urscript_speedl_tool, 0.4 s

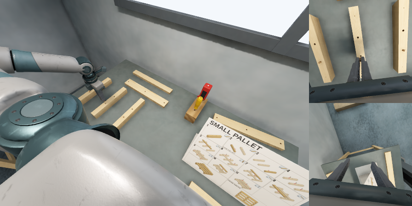R 656 450 -106, 0 100 0, -88 0 -48, 76. L -346 626 494, 0 100 0, 80 0 -60, 6. Base. Head 37 54. Camera 729, 0 81 59, 100 0 0

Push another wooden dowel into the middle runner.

speedl(in_tool([0.000, 0.000, 0.000, 0.00, 0.00, 0.00]), a=5) # right
rq_move(103) # right
speedl(in_tool([0.000, 0.002, 0.059, 0.00, 0.00, 0.00]), a=5) # left
rq_move(254) # left
set_base([0.000, 0.000, 0.000])
set_head([0.00, 0.00])
